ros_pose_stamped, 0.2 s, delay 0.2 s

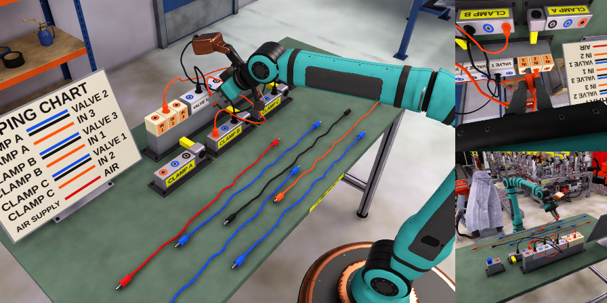R 647 173 244, 68 20 -70, -29 96 -1, 17. Base. Camera -70 816 908, 53 -51 -67, -70 -72 0
pose: {position: {x: 0.6470, y: 0.1729, z: 0.2439}, orientation: {x: -0.136, y: 0.912, z: 0.054, w: 0.382}}
gripper: {position: 0.0166}
base: {forward: 0.0000, left: 0.0000, turn_left: 0.000}

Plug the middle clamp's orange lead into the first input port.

pose: {position: {x: 0.7230, y: 0.2606, z: 0.2499}, orientation: {x: -0.048, y: 0.867, z: 0.028, w: 0.496}}
gripper: {position: 0.0000}
base: {forward: 0.0001, left: -0.0001, turn_left: 0.000}
